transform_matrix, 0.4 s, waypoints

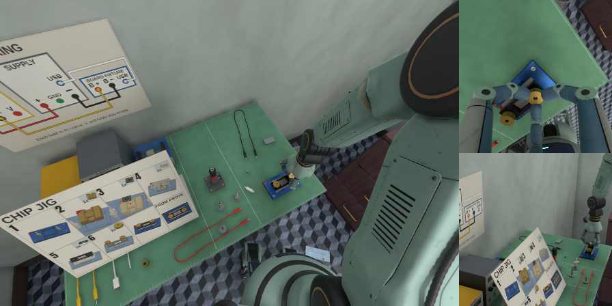R 339 13 40, 0 0 -100, -65 -76 0, 19, tips 0 -18 132, 15 10 131, -14 9 131. Base. Camera 38 219 709, 49 7 -87, 13 -99 0
matrix: 0.764 -0.645 0.001 0.339 -0.645 -0.764 0.001 0.013 0.001 -0.001 -1.000 0.040; gripper: 0.019; thumb: 0.000 -0.018 0.132; index: 0.015 0.010 0.131; middle: -0.014 0.009 0.131
base: 0.000 0.000 0.000

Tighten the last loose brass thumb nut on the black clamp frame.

matrix: 0.756 -0.655 0.001 0.338 -0.655 -0.756 0.001 0.013 0.000 -0.001 -1.000 0.040; gripper: 0.028; thumb: 0.000 -0.024 0.132; index: 0.020 0.012 0.131; middle: -0.019 0.012 0.130
